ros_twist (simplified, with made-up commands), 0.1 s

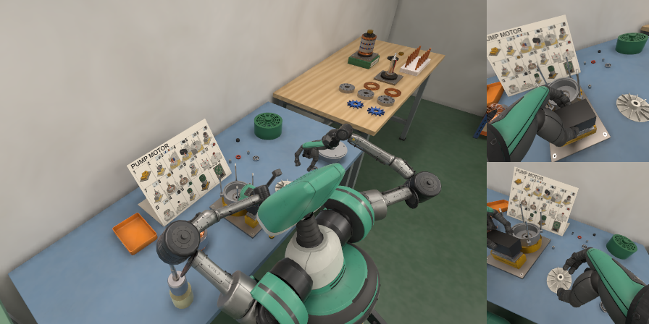R 359 -373 177, 1 38 -93, 100 -1 1, 37, tips 15 21 124, 24 73 126, 6 73 126, -10 40 66, -21 39 59. L 418 -135 132, -1 -43 -90, -100 -1 1, 39, tips 16 -19 124, 23 -74 125, 7 -74 125, -10 -43 56, -22 -42 51. Base. Camera -96 499 1056, 50 -55 -66, -75 -66 -3

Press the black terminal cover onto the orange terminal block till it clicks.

right_twist: {linear: {x: 0.000, y: 0.000, z: 0.000}, angular: {x: 0.00, y: 0.00, z: 0.00}}
right_gripper: {position: 0.037}
right_thumb: {thumb_x: 0.000, thumb_y: 0.000, thumb_z: 0.000}
right_index: {index_x: 0.000, index_y: 0.000, index_z: 0.000}
right_middle: {middle_x: 0.000, middle_y: 0.000, middle_z: 0.000}
right_ring: {ring_x: 0.000, ring_y: 0.000, ring_z: 0.000}
right_little: {little_x: 0.000, little_y: 0.000, little_z: 0.000}
left_twist: {linear: {x: 0.001, y: 0.000, z: -0.023}, angular: {x: 0.00, y: 0.00, z: 0.00}}
left_gripper: {position: 0.025}
left_thumb: {thumb_x: 0.000, thumb_y: 0.000, thumb_z: 0.000}
left_index: {index_x: 0.000, index_y: 0.000, index_z: 0.000}
left_middle: {middle_x: 0.000, middle_y: 0.000, middle_z: 0.000}
left_ring: {ring_x: 0.000, ring_y: 0.000, ring_z: 0.000}
left_little: {little_x: 0.000, little_y: 0.000, little_z: 0.000}
cmd_vel: {linear: {x: 0.000, y: 0.000}, angular: {z: 0.00}}
